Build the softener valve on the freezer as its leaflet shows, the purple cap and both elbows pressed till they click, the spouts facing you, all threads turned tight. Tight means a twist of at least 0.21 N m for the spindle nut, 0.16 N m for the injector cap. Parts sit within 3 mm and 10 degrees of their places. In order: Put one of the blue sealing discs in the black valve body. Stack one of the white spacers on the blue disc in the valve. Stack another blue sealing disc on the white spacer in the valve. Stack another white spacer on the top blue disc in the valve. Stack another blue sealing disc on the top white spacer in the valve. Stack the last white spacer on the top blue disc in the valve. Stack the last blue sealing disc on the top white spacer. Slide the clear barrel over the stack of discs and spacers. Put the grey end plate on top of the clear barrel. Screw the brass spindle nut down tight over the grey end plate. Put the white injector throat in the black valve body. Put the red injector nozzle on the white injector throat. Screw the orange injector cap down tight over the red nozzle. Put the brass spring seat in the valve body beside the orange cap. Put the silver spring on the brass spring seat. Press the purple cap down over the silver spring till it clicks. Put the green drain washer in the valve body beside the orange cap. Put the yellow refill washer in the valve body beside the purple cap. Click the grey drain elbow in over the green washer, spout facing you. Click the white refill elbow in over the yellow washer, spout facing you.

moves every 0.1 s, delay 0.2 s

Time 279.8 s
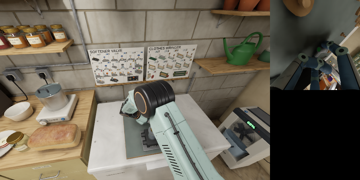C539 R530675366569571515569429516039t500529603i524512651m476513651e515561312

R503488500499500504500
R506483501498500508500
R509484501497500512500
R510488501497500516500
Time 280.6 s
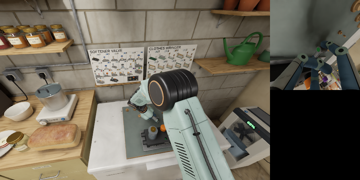C539 R534666367547587511585451519039t500529603i523511651m476513651e529545306

R512493501497501517500
R512493501497500517500
R513494501496500518500
R513494501496500518500
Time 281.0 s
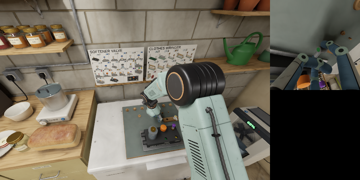C539 R538663367523597505595476521039t500529603i523511651m476513651e540540304

R513495502497500518500
R512495501497500518500
R512496501496500518500
R513496501496500519500
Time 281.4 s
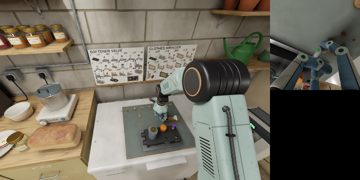C539 R543661368497600499598503521039t500529603i523511651m476513651e549539304

R513496501497499518500
R513496502497499518500
R513497501496500518500
R513497501496500518500
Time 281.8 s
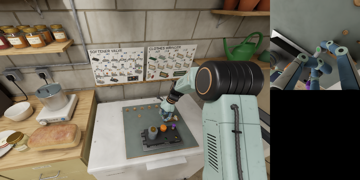C539 R547659368471596494593529520039t500529603i523511651m476513651e559542307

R513498501497500518500
R513498501497500518500
R513499501496500518500
R513500501496500518500
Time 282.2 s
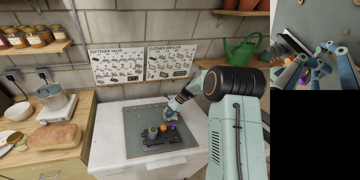C539 R552657368447584488582554518039t500529603i523511651m476513651e569549312

R514501501497500517500
R515503500497500516500
R511507500498500511500
R505511500499500505500
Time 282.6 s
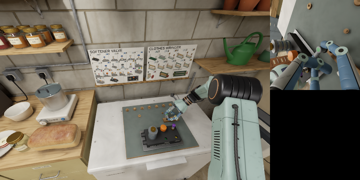C539 R558657369427567484566574514039t500529603i523511651m476513651e579561317

R501508500
hold
hold
R500506500502500497500
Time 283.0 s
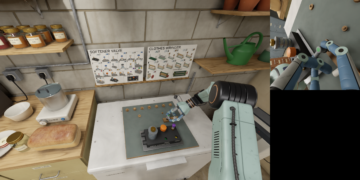C539 R560660369423561483560579512039t500529603i523511651m476513651e582565319

R499511500504500494500
R499512499503500495500
R499510499
R500506500
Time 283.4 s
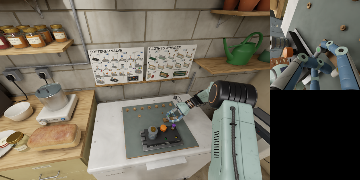C539 R560663369426565485564576515039t500529603i523511651m476513651e580564319

hold
hold
hold
Ri503502500m496502500
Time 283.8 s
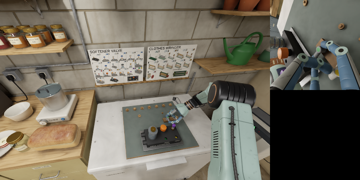C539 R560665369426566485564575515039t500529603i523511651m476513651e580565319

Rm497502500
Rm497502500
Ri502502499m498502499
Ri502502499m498502499
Rt500500499i502503499m498502499
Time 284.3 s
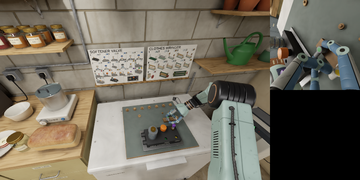C539 R560665369426566485564575515043t500529603i526513650m473515651e580564319

Rm498502499
Ri502502499m498502499
Ri502502499m498501499
Ri502502499m497501499
Rt500500501i502502499m498501499
Ri501501499m500500499
R500499500i500500498m502499498
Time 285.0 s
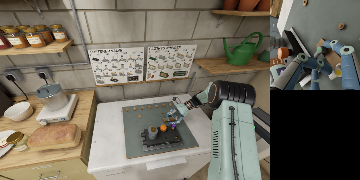C539 R560665369426566485564575515050t500529602i530517648m469518649e580564319

R501494500i499499499
R502488500
R503484500
R503483500
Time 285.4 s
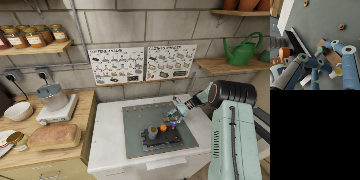C539 R560662369426566486564575515049t500529603i529517647m470517647e580563318

R503486501
R502490501
R501494500
R500498500
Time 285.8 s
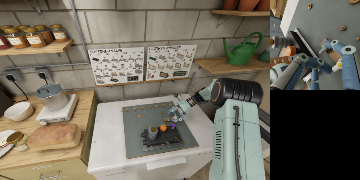C539 R561656369427566486564575515048t500529603i529517647m470517647e580560316

hold
hold
R499499501496505495500t500488518i490494500m511494500
R499498501492509491500t500454541
R498497500491511489500t500460536
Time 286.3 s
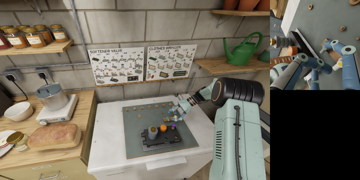C539 R561656369427567486565575514048t500528604i529517647m471517647e580559316

R499498500491512489500t500465522
R499498501491512490500
R499499501491512490500t500492503
R498499501492513490500
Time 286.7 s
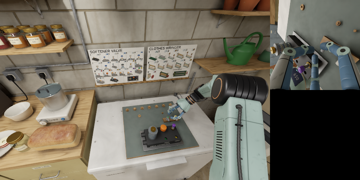C539 R561655370436576488577564493025t500484645i520511647m481511647e576553313

R498498501493513490500
R499498500493513490500t500499500
R499498500493513490500
R499498501493513491500
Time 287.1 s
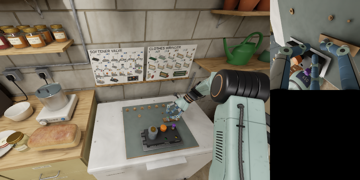C539 R561655370446584490582549471028t500479646i519511647m481511647e572548311

R498498501494514491500
R498499501495514490500
R499499501495514490500
R499499501495514491500
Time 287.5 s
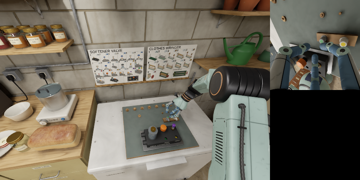C539 R560654370457590492580534451028t500478646i519511647m481511647e568545308

R498499501496514491500
R498499501496515491500
R498499501496515491500
R498499501497515490500
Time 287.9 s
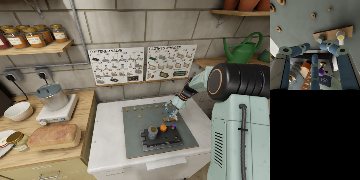C539 R560654371468595494571520433028t500478646i519511647m481511647e564542307

R498500500498515491500
R498500501498515491500
R499501501498516491500
R499501500499516491500
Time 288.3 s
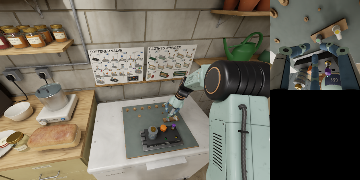C539 R560654371480598496556508418028t500478646i519511647m481511647e560540305

R499501500500516491500
R498501500500515491500
R499502500500514492500
R499504500500510495500
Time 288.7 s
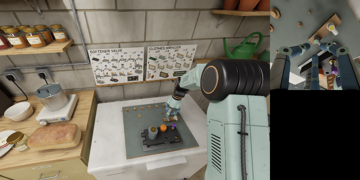C539 R560654371493600498536501407028t500478646i519511647m481511647e557538304

R500506500500506497500
R500505500
hold
hold
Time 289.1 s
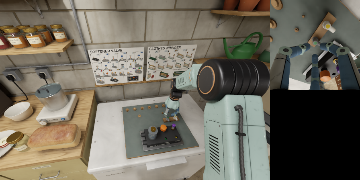C539 R560656371500600499523499403028t500478646i519511647m481511647e555539304

hold
R500506500
R501513500500499500500
R501519500
R500521500500499500500
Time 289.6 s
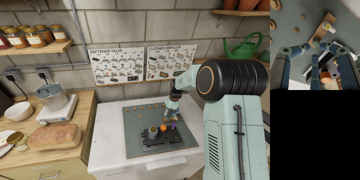C539 R560658371500600499524499403028t500478646i519511647m481511647e555540306

R500517500
R500511500
R500505499
hold
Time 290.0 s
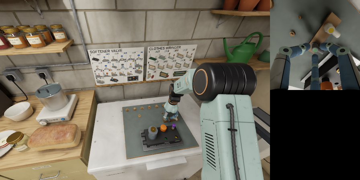C539 R560666371500600499525499403028t500478646i519511647m481511647e556543309

hold
hold
Rt500504500i495497500m504497500
hold
Rt500504500i495497500m504497500
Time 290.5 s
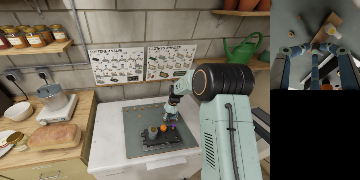C539 R560667371500600499525499403028t500478646i519511647m481511647e555543309

Rt500504500i495497500m505498500
Rt500504500i495497500m505498500
Rt500504501i495497500m505498500
Rt500502499i496498498m504498498
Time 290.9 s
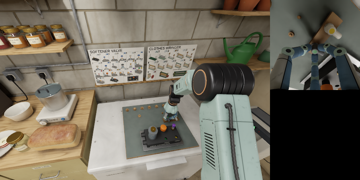C539 R560667371500600499525499403016t500483646i513508647m486508647e555543309

Rt500504497i493496495m507496495
R500500500
R500497500m506497497
R500492500i494497497
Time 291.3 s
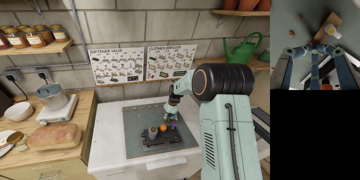C539 R560667371500600499525499403014t500484646i512507647m487507646e555543309

R499484499
R498476496
R495470485
R492467474
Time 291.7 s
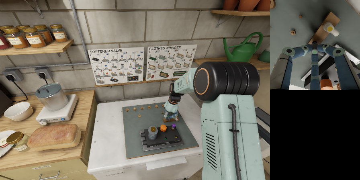C539 R559660370500600499525499403014t500484646i512507646m487507647e555540305

R489469467
R488473463
R487478460
R486482458
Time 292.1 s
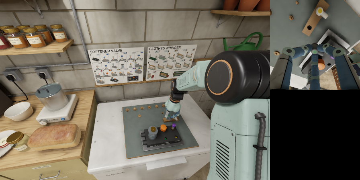C539 R556647357500600500525500403014t500484646i512507646m487507647e553528291

R486489457
R486496457499501500500
R488508464
R491518472
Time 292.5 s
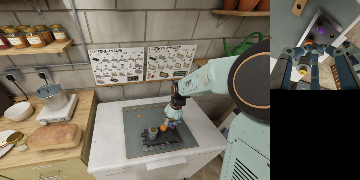C539 R550642338500600500524500403014t500484646i512507646m487507647e551520275

R495523484
R498524492500500500500
R499519497
R499512499
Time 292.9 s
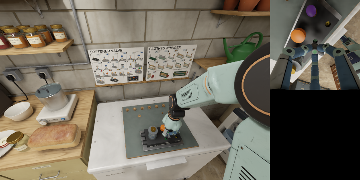C539 R548651330500600499524499403014t500484646i512507646m487507647e550520276

hold
R500501500
hold
hold
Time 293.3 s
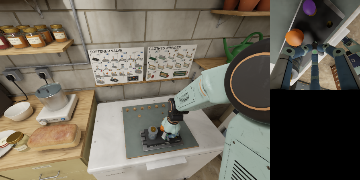C539 R547654330500600499524499403014t500484646i512507646m487507647e550521278

R501501500
R501502500
R500504500
R500506500
R500507500
R500505500
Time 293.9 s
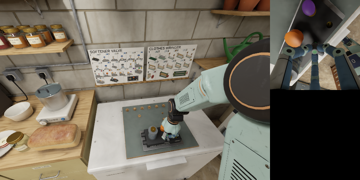C539 R547655330500600499524499403014t500484646i512507646m487507647e550522279

R500503500
hold
hold
hold
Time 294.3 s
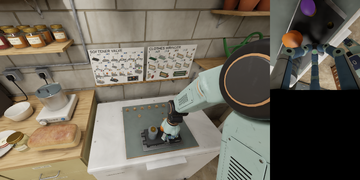C539 R548657330500600499524499403014t500484646i512507646m487507647e550522281

R500501500t500510496i487492493m514492492
R500503500t500518490i477486484m524486483
R500505500t500524485i470483476m530482475
R500507500i470483476
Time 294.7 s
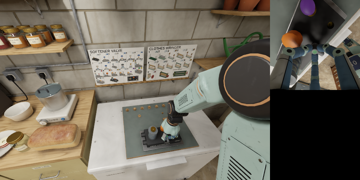C539 R548657330500600499524499403012t500485646i512506646m488507646e550522281

R500510500
R500513500i470483476m529484477
R500515500
R501516500
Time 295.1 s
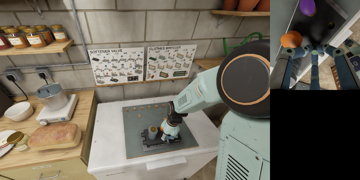C539 R547658330500600500524500403011t500486644i511507645m488506645e550523283

hold
hold
R500508500
R500501500
R500498500
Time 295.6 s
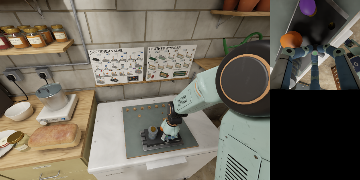C539 R547658330500600500524500403011t500486644i511507645m488506644e550523282

R500496500
R501496500
R501496500
hold
hold
